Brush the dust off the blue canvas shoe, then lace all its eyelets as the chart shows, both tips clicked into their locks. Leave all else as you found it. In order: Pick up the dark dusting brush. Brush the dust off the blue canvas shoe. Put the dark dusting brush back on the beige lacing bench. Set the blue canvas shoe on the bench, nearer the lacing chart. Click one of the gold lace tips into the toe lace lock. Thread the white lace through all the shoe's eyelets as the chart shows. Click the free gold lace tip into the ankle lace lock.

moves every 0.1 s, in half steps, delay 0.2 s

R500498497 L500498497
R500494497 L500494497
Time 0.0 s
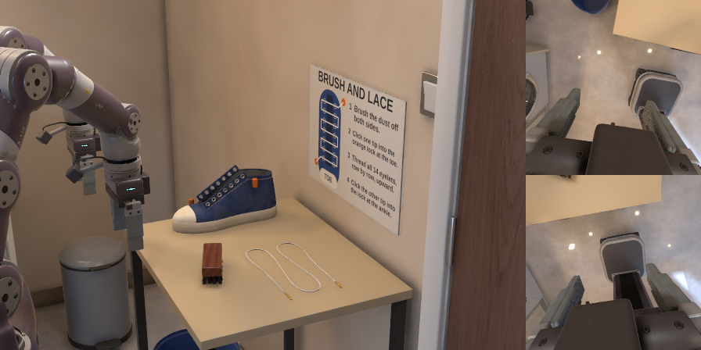C520 R433653573500600500543500410094e406563518 L389664668500600500543500410094e368569614

R499484499e500486500 L499482499e500486500
R497470497e500470500 L497468497e500470500
R499458496e500460500 L499456496e500460500
R499450496e499458499 L499448496e500456497
R500448497e499456499 L500448497e499456499
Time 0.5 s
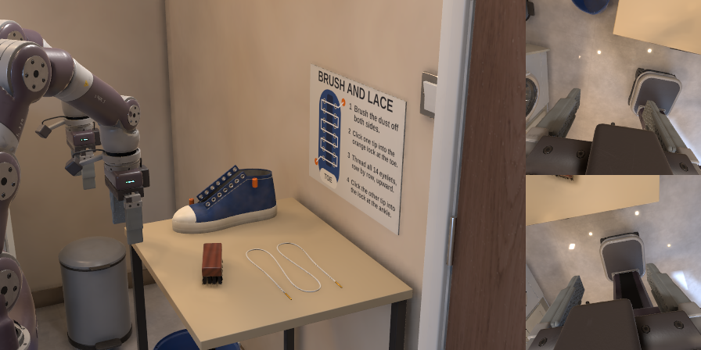C520 R433648573500600500543500410094e406560518 L389659668500600500543500410094e368566614

R499452499e500456500 L499452499e500458500
R499456499e501458501 L499456499e501458501
R500456497e500456500 L499454499e500456500
R500456497e500458500 L500456497e501456501
R499456496e500458500 L500456497e501456501
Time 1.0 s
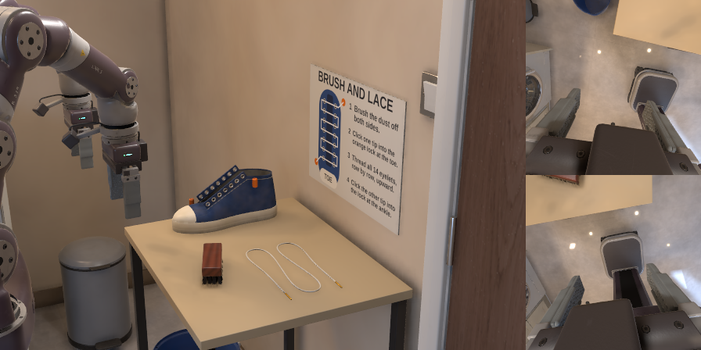C520 R433636573500600500543500410094e406548517 L389647668500600499543500410094e367554613

R499454499e500456500 L500454497e500456500
R499454499e500456500 L500452497e500456500
R499458496e500458500 L497454497e500456500
R499464496e501460501 L497464497e500460503
R500476497e503468506 L500478497e503470506
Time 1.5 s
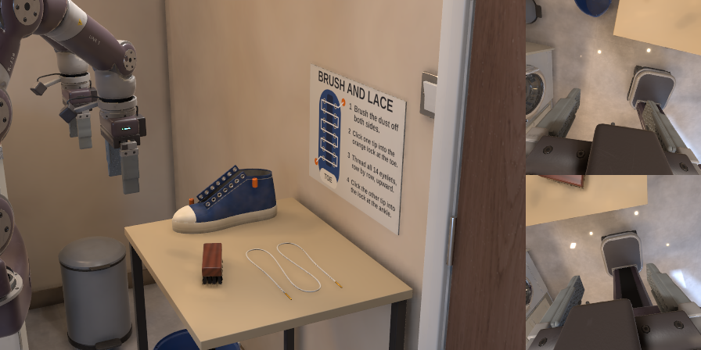C520 R433624573500600500543500410094e406536518 L389634668500600500543500410094e367542613

L500490497
hold
hold
hold
hold
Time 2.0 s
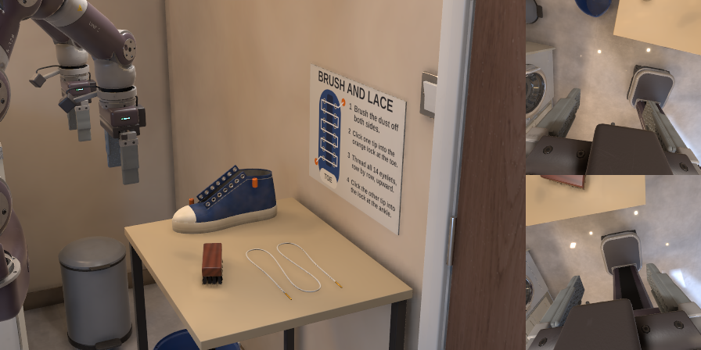C520 R434620573500600500543500410094e407530518 L389631668500600499543500410094e368536614

L522496459
L544498420
L554496404
L554496404
L553498406
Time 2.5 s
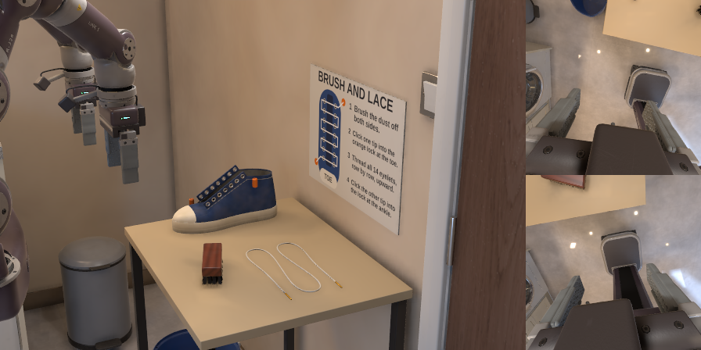C520 R434620573500600500543500410094e406530518 L395631658499600500543500410094e369534609

L552498407
L552498404
L552498404
L553498403
L553498403
